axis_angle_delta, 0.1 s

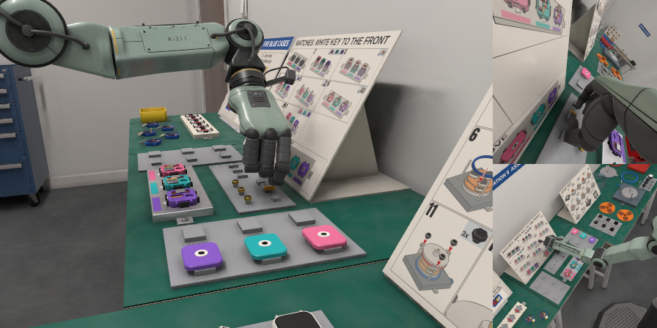R 660 192 823, -6 -2 -100, 39 -92 0, 13, tips 22 34 129, 23 79 130, 8 52 89, -13 48 80. Camera 709 -461 1050, -12 95 -28, 99 12 -3

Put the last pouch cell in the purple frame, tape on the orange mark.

position: 0.1 0.0 -0.8; rotation: 0.54 -0.76 0.35 0.3; gripper: 1.3; thumb: 0.0 0.0 0.0; index: 0.0 0.0 0.0; middle: 0.0 0.0 0.0; ring: 0.0 0.0 -0.1
